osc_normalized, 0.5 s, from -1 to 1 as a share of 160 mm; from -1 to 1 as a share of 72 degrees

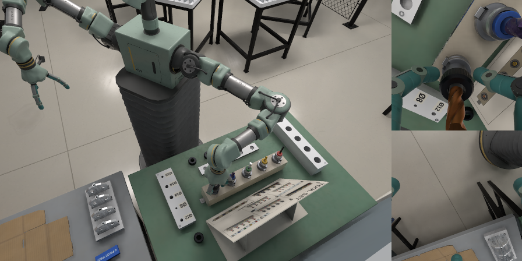R 397 -335 318, 0 0 -100, 0 100 0, 142, tips 0 -82 147, 71 41 147, -71 41 147. L 343 485 136, 0 0 -100, -49 87 0, 48, tips 0 32 147, 28 -16 147, -28 -16 147. Base. Camera 724 598 1044, -52 -28 -80, -49 87 1

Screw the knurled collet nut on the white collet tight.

[0.000, 0.000, 0.000, 0.000, 0.000, 0.000, -1.00, 0.000, 0.000, 0.000, 0.000, 0.000, 0.000, 0.000, 0.000, 0.000, 0.000, -0.002, -0.001, 0.001, 0.002, 0.577, 0.32, 0.000, 0.000, 0.000, 0.000, 0.000, 0.000, 0.000, 0.000, 0.000, 0.000, 0.000, 0.000]
